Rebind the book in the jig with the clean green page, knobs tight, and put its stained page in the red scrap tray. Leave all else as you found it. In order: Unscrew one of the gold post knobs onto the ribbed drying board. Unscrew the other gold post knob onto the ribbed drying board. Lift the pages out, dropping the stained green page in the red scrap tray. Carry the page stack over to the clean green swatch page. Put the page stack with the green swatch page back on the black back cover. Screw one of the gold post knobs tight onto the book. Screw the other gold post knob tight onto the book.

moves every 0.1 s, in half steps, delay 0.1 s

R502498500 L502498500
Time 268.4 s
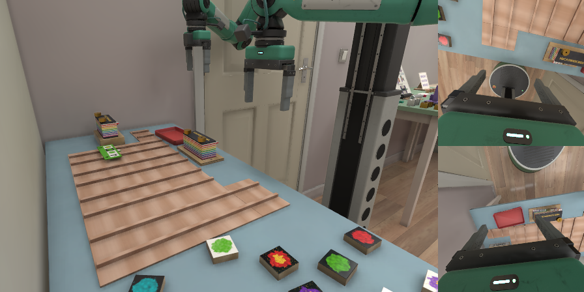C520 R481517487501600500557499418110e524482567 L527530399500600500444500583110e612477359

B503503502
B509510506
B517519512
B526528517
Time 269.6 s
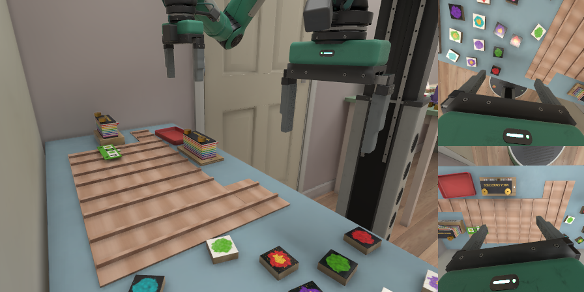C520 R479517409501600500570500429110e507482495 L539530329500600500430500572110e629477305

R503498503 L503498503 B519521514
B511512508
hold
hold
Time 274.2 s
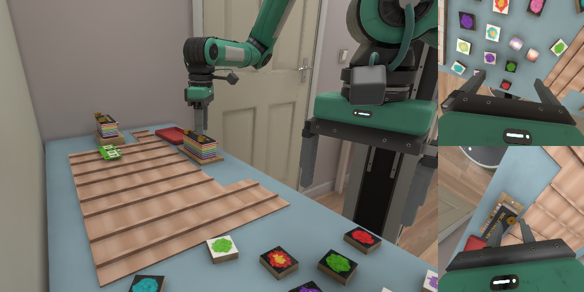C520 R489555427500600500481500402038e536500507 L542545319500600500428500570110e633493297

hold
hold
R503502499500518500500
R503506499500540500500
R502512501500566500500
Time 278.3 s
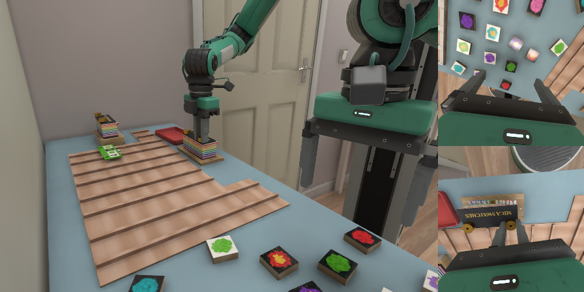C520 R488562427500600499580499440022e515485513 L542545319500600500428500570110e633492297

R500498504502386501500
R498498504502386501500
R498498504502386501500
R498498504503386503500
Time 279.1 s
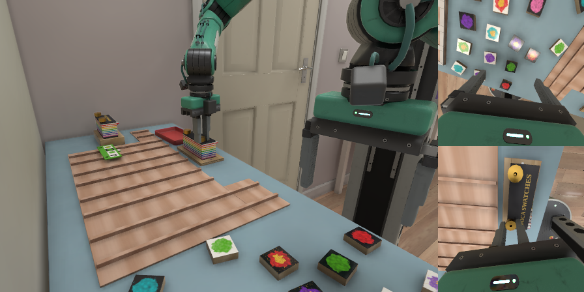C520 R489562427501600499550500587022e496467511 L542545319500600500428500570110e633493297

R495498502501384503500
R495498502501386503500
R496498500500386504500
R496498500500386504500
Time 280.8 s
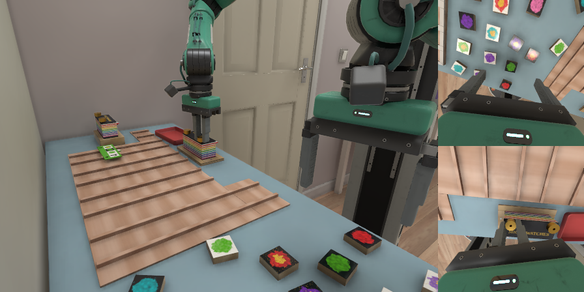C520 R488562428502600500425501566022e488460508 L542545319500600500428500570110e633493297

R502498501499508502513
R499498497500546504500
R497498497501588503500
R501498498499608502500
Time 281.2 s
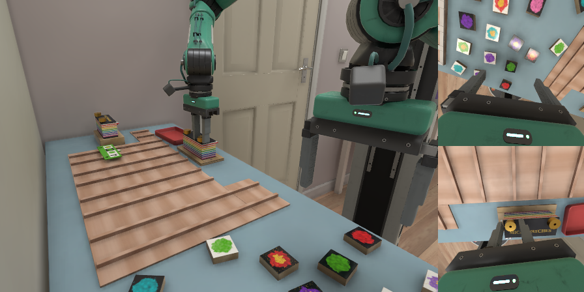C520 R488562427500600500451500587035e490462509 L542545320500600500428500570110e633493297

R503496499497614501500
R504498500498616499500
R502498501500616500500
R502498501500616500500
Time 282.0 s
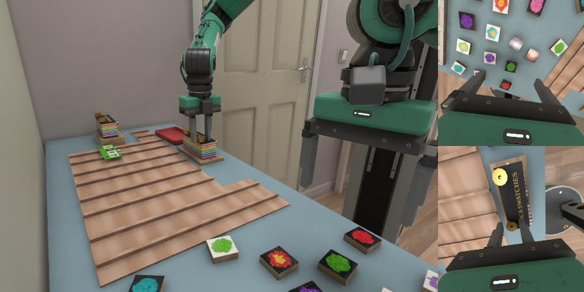C520 R488562427501600500594500534035e500472513 L542545319500600500428500570110e633493297

R502500501499616502500
R504498502500614500500e551546501
R504498502500616500500
R502498501500616500500
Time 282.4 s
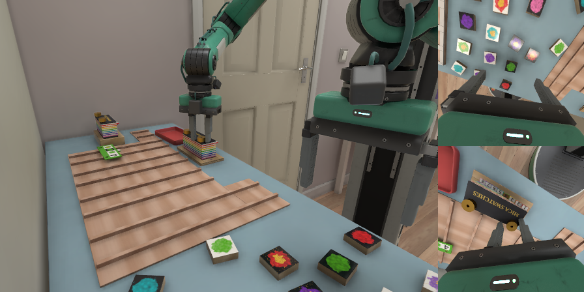C520 R488562427500600500586500449035e511481514 L542545319500600500428500570110e633492297

R503498499500614500500
R504500500499616502500
R504500502499614502500
R502498501500614500500
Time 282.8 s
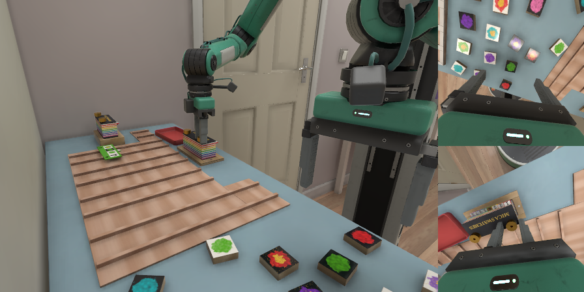C520 R488562427500600499517499401035e526493511 L542545319500600500428500570110e633492297

R502498501500616500500
R503498499502614501500
R504498500502612501500
R504498500501616503500
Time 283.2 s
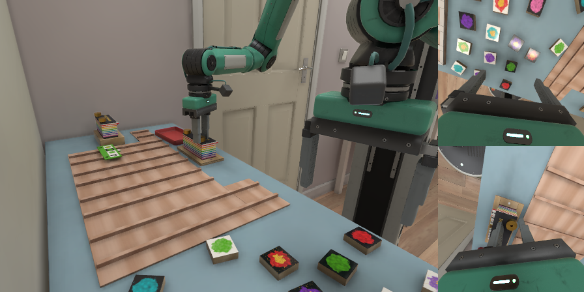C520 R488562427501600500435501424035e545506501 L542545319500600500428500570110e633492297

R504498500501610503500
R503498499499570502500
R500500500500526500500
hold
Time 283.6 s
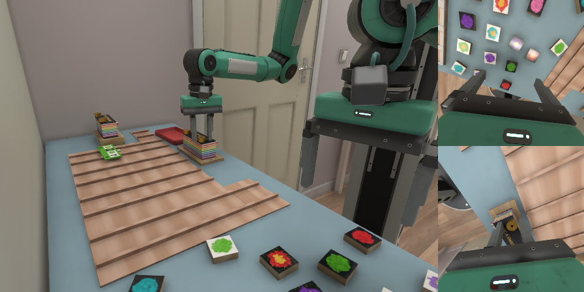C520 R488562427501600500405501468035e556512490 L542545319500600500428500570110e633492297

R501498503
R502498501499494502486
R503498499499456502500e464482535
R503498499500412500500
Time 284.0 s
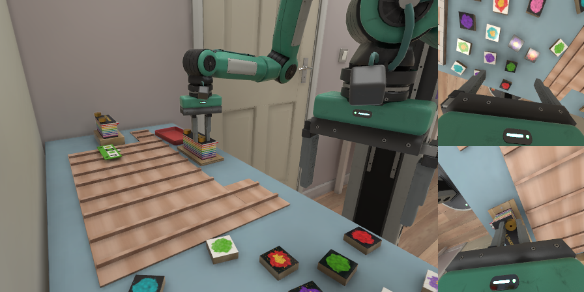C520 R488562427500600500410500456023e553511494 L542545319500600500428500570110e633493297

R500498500500390500500
R502496501500384500500
R502496501500384500497
R502498501500386500500
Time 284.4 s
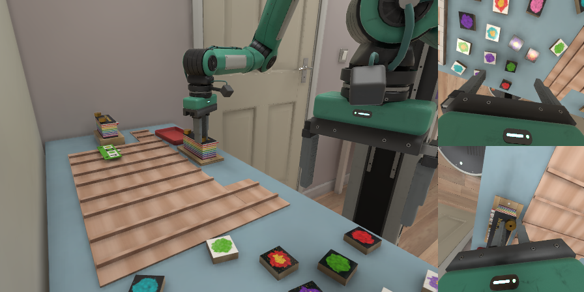C520 R488562427500600500474500403023e536500507 L542545319500600500428500570110e633493297

R502498501502384501500
R504498502503384499500
R503498503503382499500
R503498503503382499500
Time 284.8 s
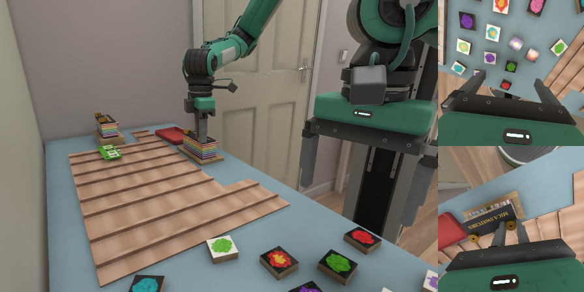C520 R488562427500600500558500419023e518487513 L542545319500600500428500570110e633493297

R501498503502386501500
R500498504502384501500
R500498504502382501500
R500498504502384501500
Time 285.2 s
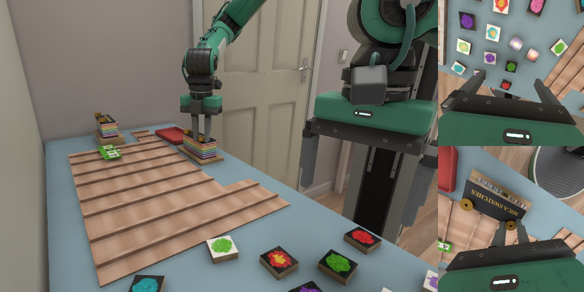C520 R488562427500600499600500492023e505475513 L542545319500600500428500570110e633493297

R500498504502384501500
R500500504504384502500
R498500504504384502500
R498500504502384501500
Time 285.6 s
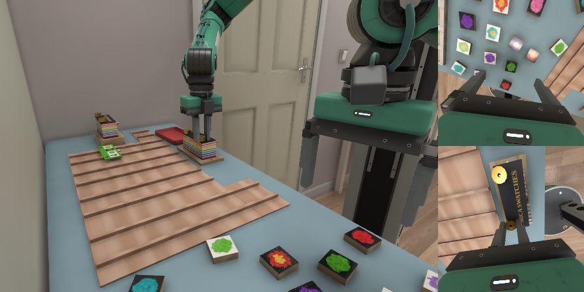C520 R488562427500600500571500571023e496468511 L542545319500600500428500570110e633493297

R500498504502384501500
R498498504501384503500
R499500502501384503500
R499498502502384501500
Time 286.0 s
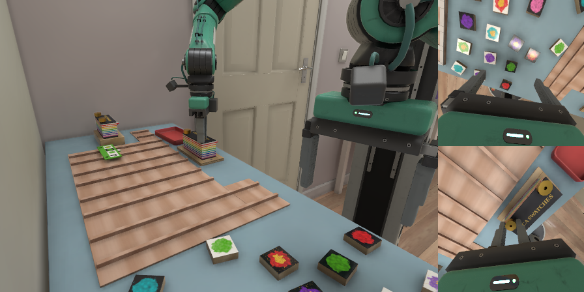C520 R489562427500600499491501600023e491462510 L542545319500600500428500570110e633493297

R499498502502384501500e487492490
R500498500502388501500
R500498500501428503500
hold
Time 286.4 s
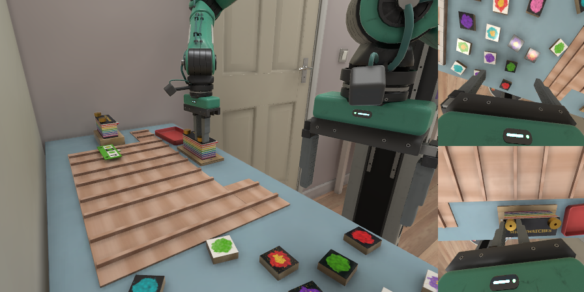C520 R488562428500600500426500567023e488460508 L542545319500600500428500570110e633493297

hold
hold
R501498498500548500511
R501498498500598500500
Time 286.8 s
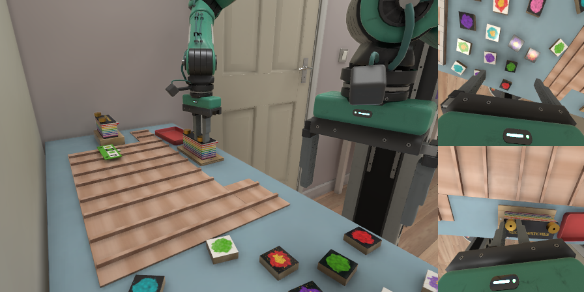C520 R488562428500600500434501575034e489460509 L542545319500600500428500570110e633493297

R503498499500616500500
R501496498499614502500
R501496498499616502500
R503498499500616500500
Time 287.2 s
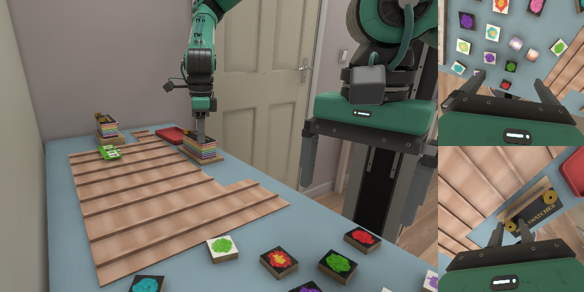C520 R488562427500600500516500599034e492464510 L542545319500600500428500570110e633493297

R502498501500616500500
R502498501500616500500e529530508
R503498499499614502500
R502500501499616502500
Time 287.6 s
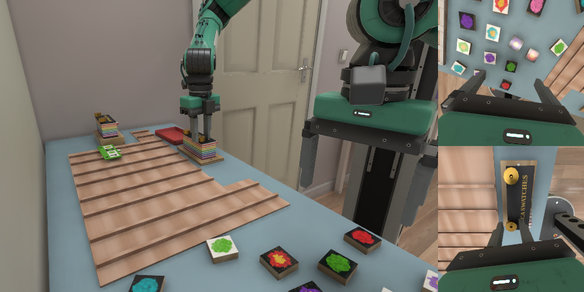C520 R488562427500600500586500551034e498470512 L542545319500600500428500570110e633493297

R502498501500616500500
R502498501500614500500
R503498499500614500500
R503500499499616502500e556552499
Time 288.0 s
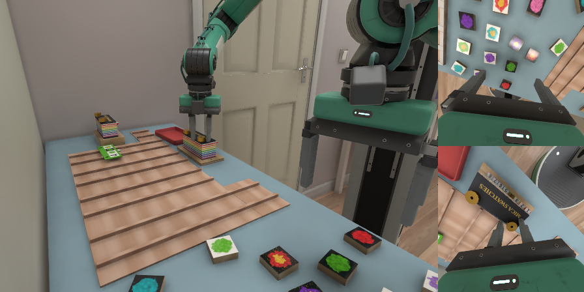C520 R488562427501600500594500467034e507478513 L542545319500600500428500570110e633493297

R502498501499614502500
R504498502500614500500
R502498501500616500500
R503500499499616502500
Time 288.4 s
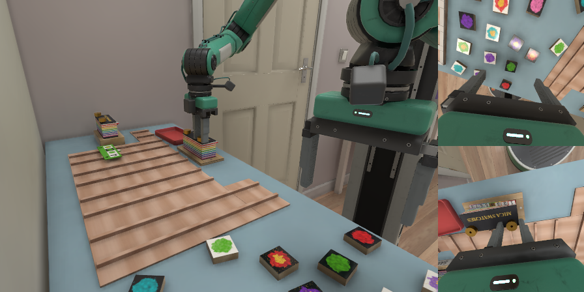C520 R488562427501600500536500407034e521489512 L542545319500600500428500570110e633493297

R504500500499616502500
R504498500500616500500
R502498501500616500500
R502498501501616503500
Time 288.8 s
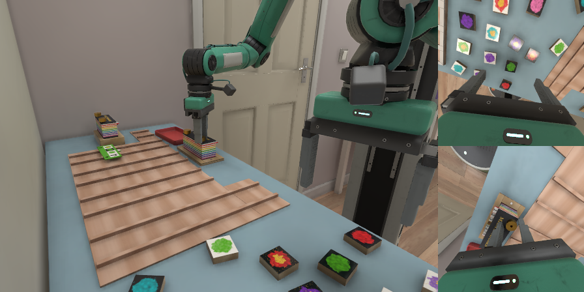C520 R488562427501600500451500413034e539502505 L542545319500600500428500570110e633493297

R503498499501614503500
R503498499500606500500
R503500499500564500500
R503500499501522503500
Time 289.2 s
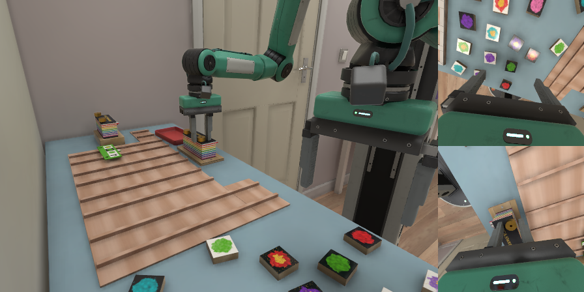C520 R488562427501600500406501467034e554512492 L542545319500600500428500570110e633493297

hold
hold
R502498501500450500486e457478537
R500496500500402500500
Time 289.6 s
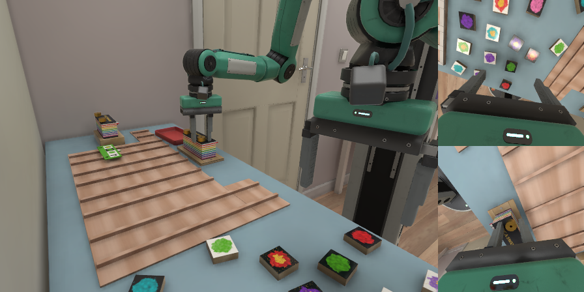C520 R488562427500600500411500455032e552510495 L542545319500600500428500570110e633493297

R499498502500386500500
R499498502500382500500
R501498503501382498500
R501498503501384498500
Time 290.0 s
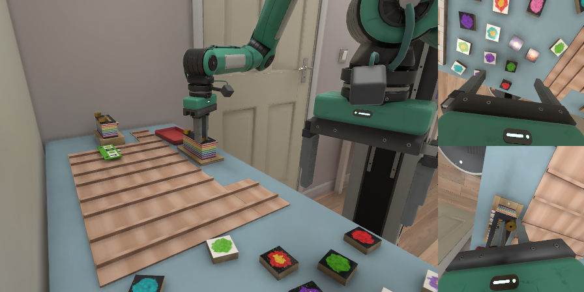C520 R488562427500600500477500403023e534499507 L542545319500600500428500570110e633493297

R501498503500384500500
R501498503502384501500
R501498503502384501500
R501498503502384501500
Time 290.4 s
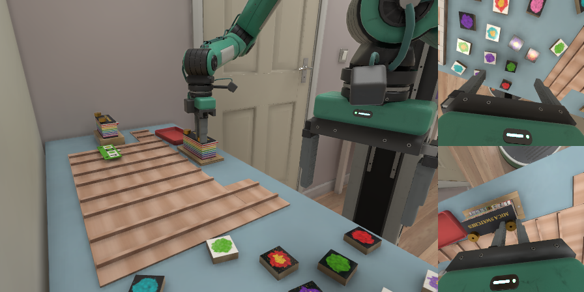C520 R488562427500600500559500419023e517486513 L542545319500600500428500570110e633493297

R501498503502384501500
R501498503502384501500
R501498503502382501500
R501498503502384501500
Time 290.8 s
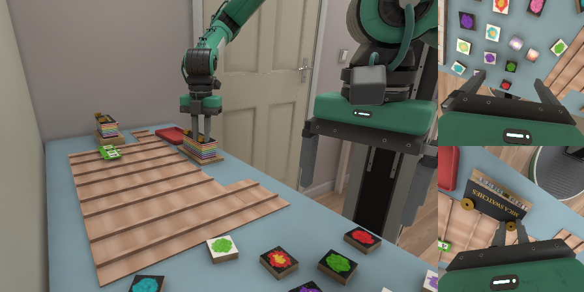C520 R488562427500600499600500494023e504475513 L542545319500600500428500570110e633493297

R501498503502384501500
R501498503502382501500
R501498503502382501500
R501498503502384501500
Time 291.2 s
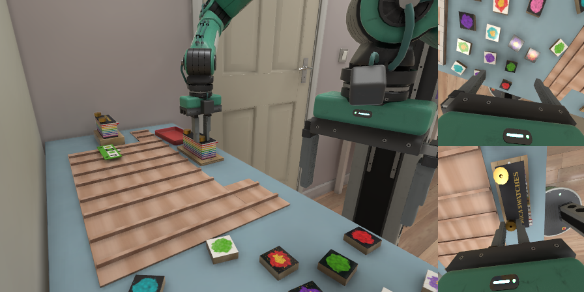C520 R488562427501600500569500572023e496467511 L542545319500600500428500570110e633493297

R501498503501384503500
R501498503501384503500
R501498503502382501500
R501498503502382501500
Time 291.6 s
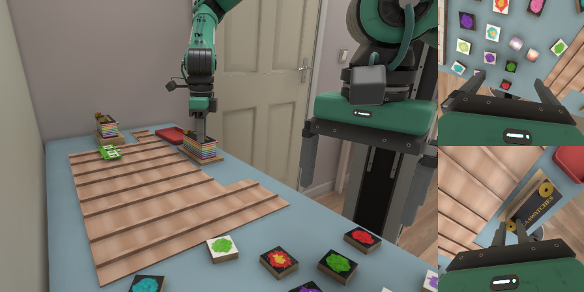C520 R488562427500600500490500599023e491462509 L542545319500600500428500570110e633493297

R502498501502382501500
R502498501502392501500e490492494
R502498501502432501500
hold
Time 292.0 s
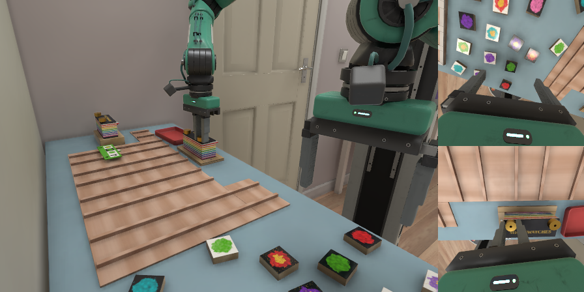C520 R488562427501600500426500567023e488460508 L542545319500600500428500570110e633493297

hold
R502498501499500502500
hold
hold
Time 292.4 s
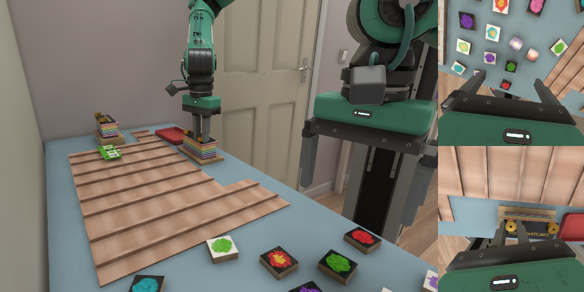C520 R488562427500600500425500566023e488460508 L542545319500600500428500570110e633493297

R502498501500550500512
R502498501500598500500
R502498501500614500500
R502498501500614500500
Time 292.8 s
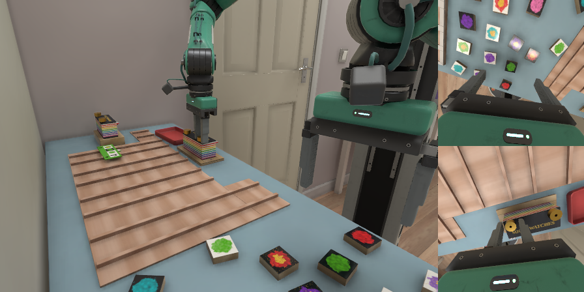C520 R488562427501600500472500596035e490462509 L542545319500600500428500570110e633493297

R503498499499616502500
R503498499499616502500
R502498501500616500500
R502498501500616500500e529530509
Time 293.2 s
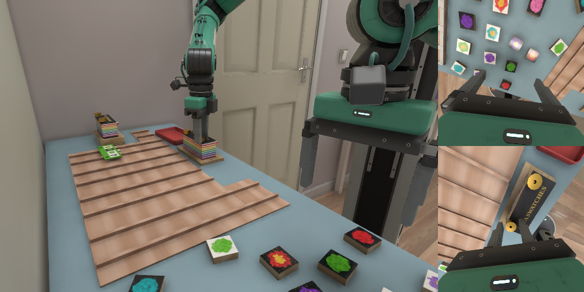C520 R488562427500600500556500583035e494466511 L542545319500600500428500570110e633493297

R502498501500616500500
R502498501500614500500
R503498499499616502500
R503498499499616502500
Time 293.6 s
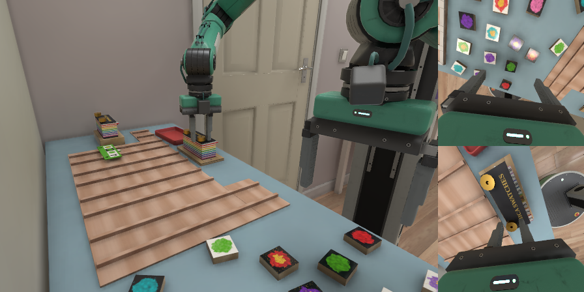C520 R488562427500600500600500510035e501473513 L542545319500600500428500570110e633493297

R502498501500614500500
R504498502500616500500e554548500
R504498502499616502500
R502498501499614502500
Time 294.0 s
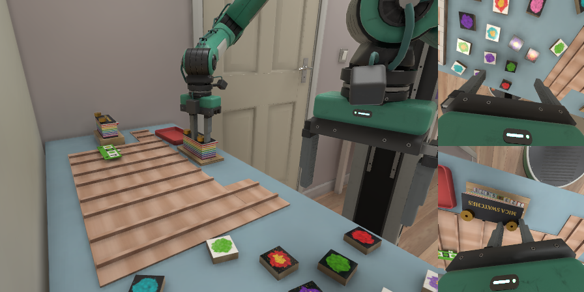C520 R488561427500600500572500430035e513482514 L542545319500600500428500570110e633492297

R502498501500614500500
R503498499500616500500
R503500499500614500500
R502500501499614502500
